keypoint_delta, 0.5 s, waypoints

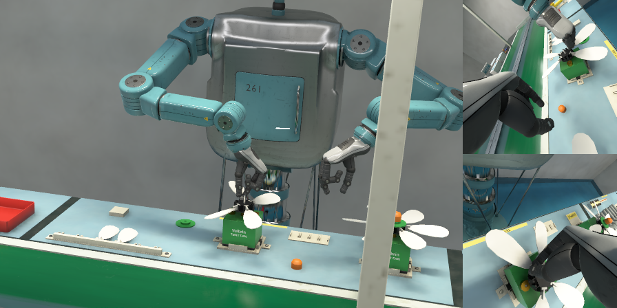R 62 676 1737, -27 96 -2, 95 27 16, 0, tips 16 38 125, 16 53 126, 7 44 68. L 285 607 1617, 0 100 -1, 97 0 25, 16, tips 15 -25 124, 16 -68 125, 7 -44 74. Base. Camera 810, 1 31 95, 100 -5 0

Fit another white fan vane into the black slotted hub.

R501507508498498488498498488t500506499i501495499m500500500 L501500500495500501503499502t501501500i500500500m500500500 B500500500
